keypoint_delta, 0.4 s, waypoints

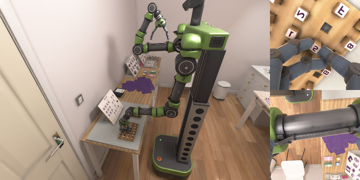R 208 244 1182, 0 100 0, -98 0 22, 126, tips 0 -75 146, 12 74 147, -12 74 147. L -126 989 786, 5 100 -2, -98 4 -21, 0, tips 0 12 145, 12 -11 145, -12 10 129. Base. Camera 1831, -2 56 83, 100 3 0

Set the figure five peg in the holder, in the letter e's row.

R500500500 L500493500497500499505499500t500492496i500507497m500502500 B500500500
